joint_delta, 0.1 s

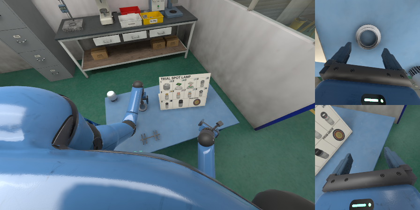R joints -12 -21 127 -29 -65 -143, 452 -237 160, 70 -30 -64, -39 -92 0, 94. L joints 12 19 80 0 -99 12, 539 316 56, -1 0 -100, -41 91 1, 91. Torso joints 788. Base. Camera 96 22 849, 50 16 -85, 31 -95 0

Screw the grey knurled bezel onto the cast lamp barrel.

L500499500501502498500 B500500500
